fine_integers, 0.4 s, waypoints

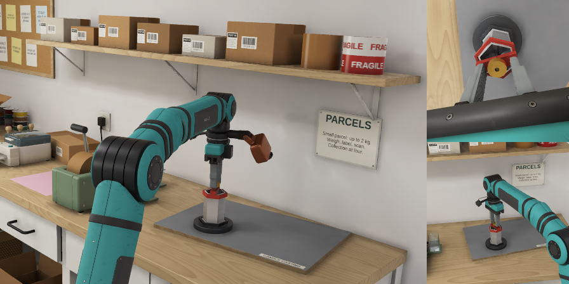R 797 274 1013, 0 0 -100, 90 43 0, 37. Camera -398 -683 1471, 76 62 -22, 64 -77 5
79666,27445,101328,16733,26538,-47,3706

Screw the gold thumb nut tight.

79638,27417,101327,2158,31292,20,3706
